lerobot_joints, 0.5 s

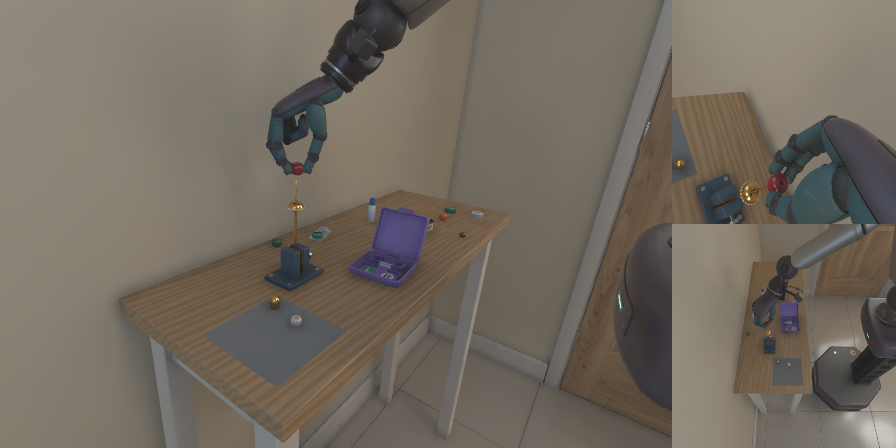R joints 16 28 18 97 30 30 -63, 592 67 198, 0 -1 -100, 79 62 0, 13, tips 15 31 124, 24 60 126, 6 59 125, -10 43 56, -22 42 51. Torso joints 716. Base. Camera 189 494 322, 56 -75 -35, -79 -61 5
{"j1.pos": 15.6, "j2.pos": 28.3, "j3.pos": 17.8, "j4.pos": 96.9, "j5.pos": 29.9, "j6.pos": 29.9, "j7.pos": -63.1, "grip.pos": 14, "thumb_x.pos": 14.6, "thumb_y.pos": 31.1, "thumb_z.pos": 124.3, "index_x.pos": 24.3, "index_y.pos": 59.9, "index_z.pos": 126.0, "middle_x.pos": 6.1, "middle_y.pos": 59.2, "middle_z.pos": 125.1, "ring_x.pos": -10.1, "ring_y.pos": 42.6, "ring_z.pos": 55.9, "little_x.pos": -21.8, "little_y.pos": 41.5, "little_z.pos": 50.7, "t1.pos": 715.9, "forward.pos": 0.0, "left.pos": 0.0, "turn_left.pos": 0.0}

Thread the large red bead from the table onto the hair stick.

{"j1.pos": 15.9, "j2.pos": 28.5, "j3.pos": 18.2, "j4.pos": 97.1, "j5.pos": 30.4, "j6.pos": 29.6, "j7.pos": -63.4, "grip.pos": 0, "thumb_x.pos": 15.8, "thumb_y.pos": 42.8, "thumb_z.pos": 121.2, "index_x.pos": 22.4, "index_y.pos": 52.0, "index_z.pos": 123.1, "middle_x.pos": 6.0, "middle_y.pos": 55.0, "middle_z.pos": 123.2, "ring_x.pos": -10.3, "ring_y.pos": 42.8, "ring_z.pos": 55.6, "little_x.pos": -21.3, "little_y.pos": 41.1, "little_z.pos": 51.4, "t1.pos": 715.9, "forward.pos": 0.1, "left.pos": 0.0, "turn_left.pos": 0.0}
